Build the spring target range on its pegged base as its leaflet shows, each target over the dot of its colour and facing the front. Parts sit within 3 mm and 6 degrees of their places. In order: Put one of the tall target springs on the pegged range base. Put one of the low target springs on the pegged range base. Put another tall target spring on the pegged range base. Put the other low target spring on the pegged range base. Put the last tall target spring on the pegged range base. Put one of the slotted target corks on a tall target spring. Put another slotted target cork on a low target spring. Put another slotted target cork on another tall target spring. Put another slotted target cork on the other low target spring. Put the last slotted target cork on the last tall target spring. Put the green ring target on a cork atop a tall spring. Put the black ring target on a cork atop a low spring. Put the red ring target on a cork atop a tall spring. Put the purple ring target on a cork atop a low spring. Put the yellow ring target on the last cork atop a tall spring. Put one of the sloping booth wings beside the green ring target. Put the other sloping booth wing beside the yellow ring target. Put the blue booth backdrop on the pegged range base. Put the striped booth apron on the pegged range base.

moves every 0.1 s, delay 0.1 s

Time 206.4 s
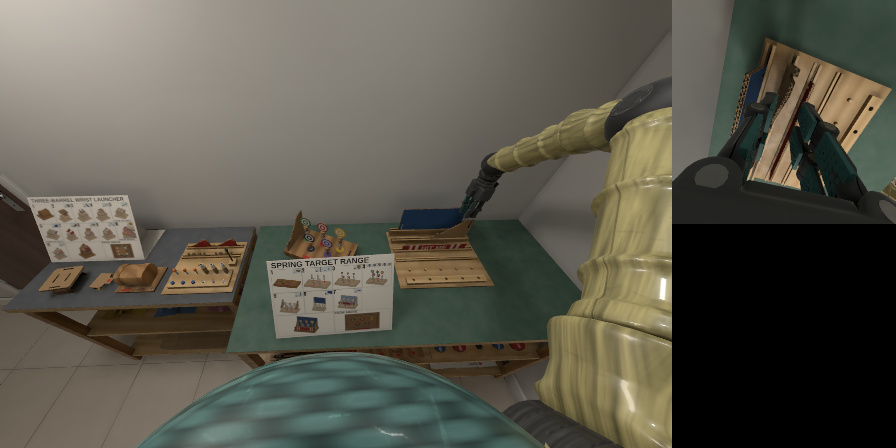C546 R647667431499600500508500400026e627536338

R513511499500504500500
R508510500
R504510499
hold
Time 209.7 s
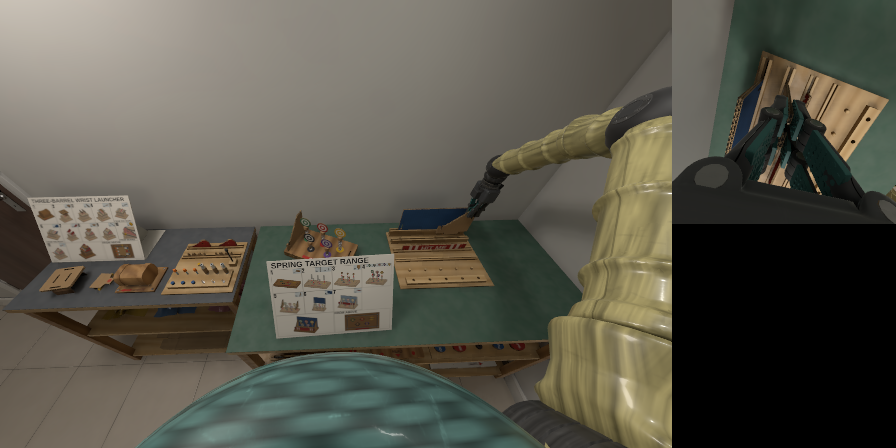C546 R649666431500600500511500401005e628535337

R477495497500495500500
R474497497500495500500
R469496497500494500500
R465496496500493500500
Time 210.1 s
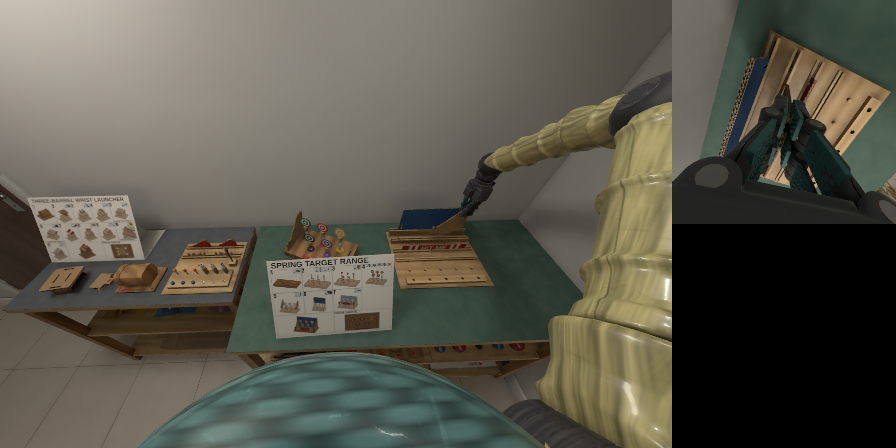C546 R638664429500600500519500402005e624530338

R462497495499492500500e489488501
R459496495500491500500
R455496494500490501500
R451496494499489501500
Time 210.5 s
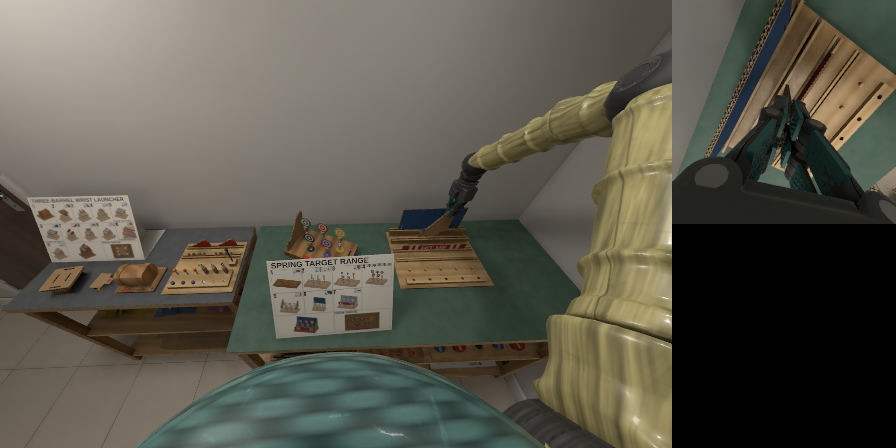C546 R620663427500600500533500406005e618523339

R448496494499489500500e480487505
R446496494500489500500e479487504
R446496493500488500500e478488505
R447495493500488500500
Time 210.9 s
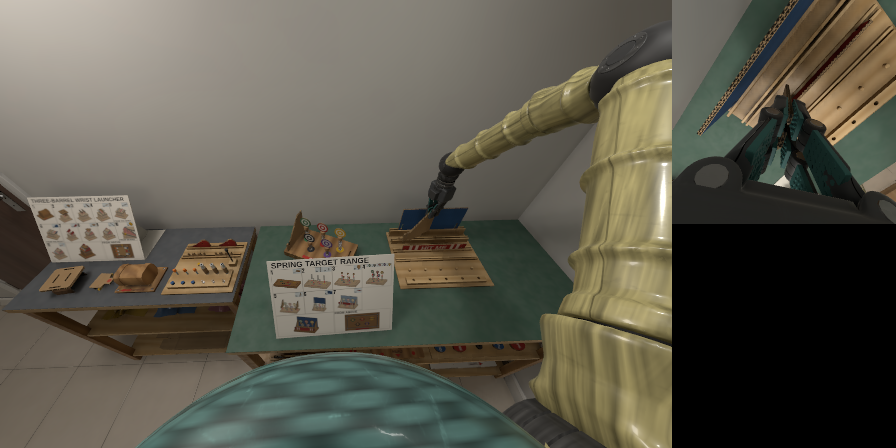C546 R597662424501600500549500413005e608518341

R446495494500488501500
R446496493499488501500
R446496493499489500500e476493505
R446495494500489500500
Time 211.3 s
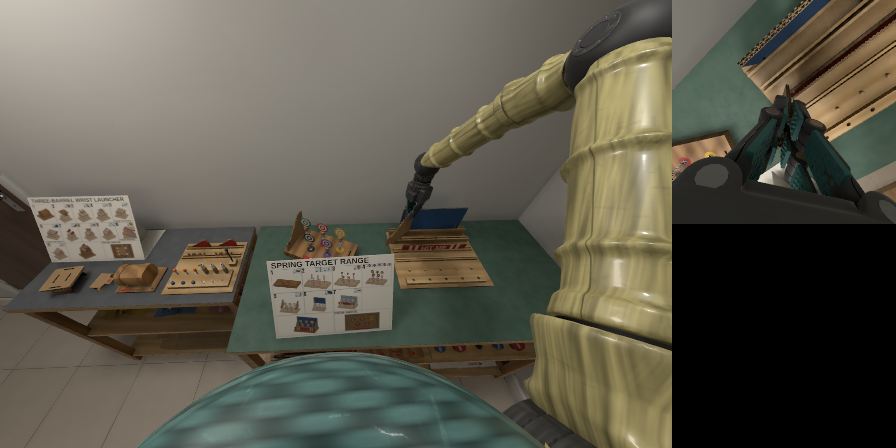C546 R573660421500600500564499423005e596513344

R447496493500488501500
R446496493500488501500
R446496494500488500500e473496506
R446496494500488500500e474497505
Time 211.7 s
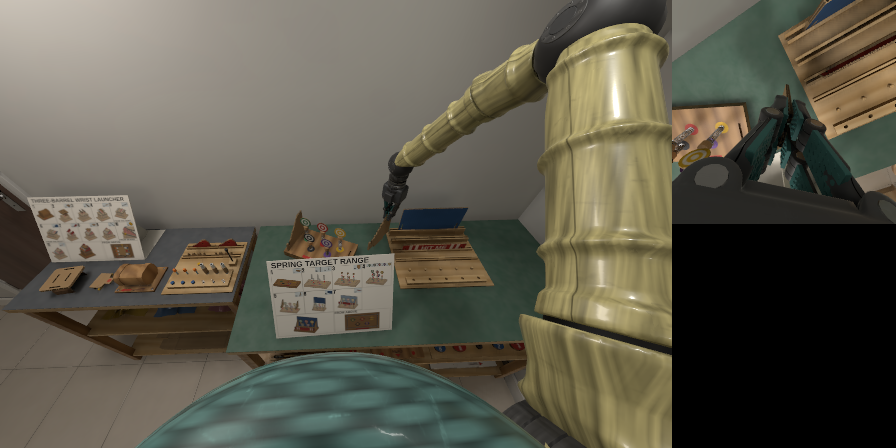C546 R550658419501600500577499436005e583511346

R446496494500488501500e474498505
R447497493500489501500e473500505
R450503494500489500500e473504507
R455512494500488500500
